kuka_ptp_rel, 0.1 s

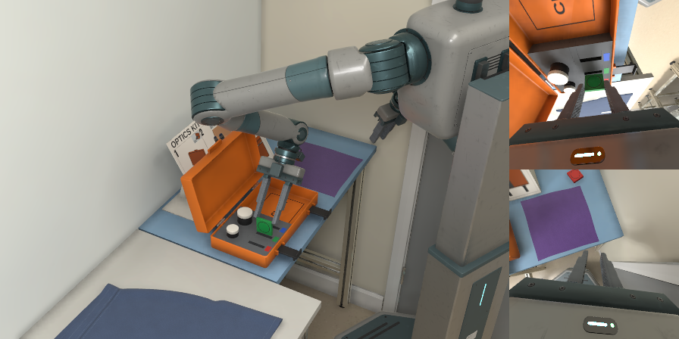R joints -11 -1 -24 135 -15 -101 16, 401 -115 144, 42 0 -91, 0 -100 0, 30. L joints 68 48 -124 121 61 -92 24, 305 400 101, -26 52 -81, -89 -46 -1, 49. Torso joints 942. Base. Camera -927 1266 1337, 68 -45 -58, -56 -83 0

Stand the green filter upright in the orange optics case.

L: PTP_REL {A1 -0.41, A2 -0.22, A3 -0.02, A4 -0.59, A5 -0.25, A6 0.32, A7 -0.10}
L: GRIP(39.0)
